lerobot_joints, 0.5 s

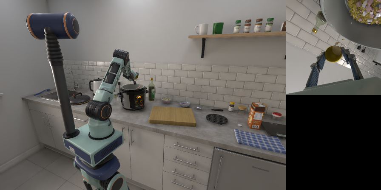R joints -5 38 26 91 15 -22 106, 769 322 337, 88 40 -27, -46 55 -69, 61. Torso joints 442. Base. Camera -422 -625 653, 77 55 -33, 57 -82 -2
{"j1.pos": -5.0, "j2.pos": 37.6, "j3.pos": 25.7, "j4.pos": 91.5, "j5.pos": 14.5, "j6.pos": -22.3, "j7.pos": 106.0, "grip.pos": 45, "t1.pos": 442.5, "forward.pos": 0.0, "left.pos": 0.0, "turn_left.pos": 0.0}

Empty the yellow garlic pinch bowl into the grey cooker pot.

{"j1.pos": 6.0, "j2.pos": 46.5, "j3.pos": 40.0, "j4.pos": 98.8, "j5.pos": 1.5, "j6.pos": -45.9, "j7.pos": 129.3, "grip.pos": 40, "t1.pos": 442.5, "forward.pos": -0.1, "left.pos": 0.1, "turn_left.pos": 0.0}
